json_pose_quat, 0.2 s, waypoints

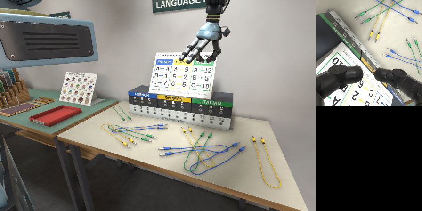R 753 -67 416, 1 12 -99, -94 33 3, 16, tips 0 -21 158, 30 125 156, 0 18 160, -30 125 156. Base. Camera 5 -466 501, 66 66 -36, 70 -72 -2
{"arm": {"position": [0.753, -0.067, 0.416], "rotation": [0.037, -0.577, 0.814, 0.047], "gripper": 0.016, "thumb": [0.000, -0.021, 0.158], "index": [0.030, 0.125, 0.156], "middle": [0.000, 0.018, 0.160], "ring": [-0.030, 0.125, 0.156]}, "base": [0.000, 0.000, 0.000]}

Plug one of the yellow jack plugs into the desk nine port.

{"arm": {"position": [0.753, -0.067, 0.403], "thumb": [0.000, -0.020, 0.158], "index": [0.030, 0.124, 0.157], "ring": [-0.030, 0.124, 0.157]}}
